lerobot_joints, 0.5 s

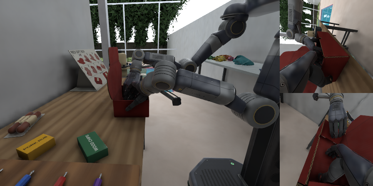R joints -1 50 -12 49 43 -84 -68, 597 -40 798, 1 -1 -100, 20 98 -1, 70, tips 15 5 124, 21 89 126, 4 90 125, -13 90 122, -27 90 109. L joints 10 27 -6 80 50 -72 -108, 604 115 828, 68 -8 -73, 3 100 -9, 41, tips 15 -19 124, 21 -75 125, 4 -74 125, -13 -75 122, -27 -77 109. Torso joints 526. Base. Camera 521 658 1064, 7 -95 -32, -100 -7 -1
{"right_j1.pos": -1.4, "right_j2.pos": 50.4, "right_j3.pos": -11.9, "right_j4.pos": 49.2, "right_j5.pos": 42.9, "right_j6.pos": -83.9, "right_j7.pos": -67.5, "right_grip.pos": 73, "right_thumb_x.pos": 15.4, "right_thumb_y.pos": 4.8, "right_thumb_z.pos": 124.2, "right_index_x.pos": 21.1, "right_index_y.pos": 89.3, "right_index_z.pos": 125.8, "right_middle_x.pos": 4.0, "right_middle_y.pos": 90.0, "right_middle_z.pos": 125.3, "right_ring_x.pos": -12.6, "right_ring_y.pos": 89.9, "right_ring_z.pos": 121.7, "right_little_x.pos": -27.4, "right_little_y.pos": 90.3, "right_little_z.pos": 108.8, "left_j1.pos": 9.7, "left_j2.pos": 27.3, "left_j3.pos": -6.5, "left_j4.pos": 80.2, "left_j5.pos": 49.9, "left_j6.pos": -72.1, "left_j7.pos": -108.4, "left_grip.pos": 42, "left_thumb_x.pos": 14.9, "left_thumb_y.pos": -18.8, "left_thumb_z.pos": 124.1, "left_index_x.pos": 21.1, "left_index_y.pos": -75.1, "left_index_z.pos": 125.3, "left_middle_x.pos": 4.1, "left_middle_y.pos": -73.6, "left_middle_z.pos": 125.1, "left_ring_x.pos": -12.7, "left_ring_y.pos": -74.7, "left_ring_z.pos": 122.1, "left_little_x.pos": -27.2, "left_little_y.pos": -76.9, "left_little_z.pos": 108.8, "t1.pos": 526.0, "forward.pos": 0.0, "left.pos": 0.0, "turn_left.pos": 0.0}

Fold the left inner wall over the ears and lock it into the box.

{"right_j1.pos": -1.9, "right_j2.pos": 50.6, "right_j3.pos": -12.6, "right_j4.pos": 47.4, "right_j5.pos": 41.9, "right_j6.pos": -83.6, "right_j7.pos": -67.5, "right_grip.pos": 77, "right_thumb_x.pos": 14.3, "right_thumb_y.pos": 3.7, "right_thumb_z.pos": 124.3, "right_index_x.pos": 21.2, "right_index_y.pos": 89.3, "right_index_z.pos": 124.8, "right_middle_x.pos": 4.7, "right_middle_y.pos": 95.9, "right_middle_z.pos": 126.8, "right_ring_x.pos": -12.6, "right_ring_y.pos": 89.4, "right_ring_z.pos": 121.7, "right_little_x.pos": -27.6, "right_little_y.pos": 92.0, "right_little_z.pos": 108.5, "left_j1.pos": 8.6, "left_j2.pos": 25.5, "left_j3.pos": -7.4, "left_j4.pos": 82.4, "left_j5.pos": 45.3, "left_j6.pos": -68.9, "left_j7.pos": -106.4, "left_grip.pos": 21, "left_thumb_x.pos": 16.5, "left_thumb_y.pos": -34.9, "left_thumb_z.pos": 121.2, "left_index_x.pos": 20.8, "left_index_y.pos": -66.6, "left_index_z.pos": 124.1, "left_middle_x.pos": 4.1, "left_middle_y.pos": -69.4, "left_middle_z.pos": 124.1, "left_ring_x.pos": -12.7, "left_ring_y.pos": -68.7, "left_ring_z.pos": 122.1, "left_little_x.pos": -27.2, "left_little_y.pos": -70.8, "left_little_z.pos": 108.8, "t1.pos": 525.3, "forward.pos": 0.0, "left.pos": 0.0, "turn_left.pos": 0.0}
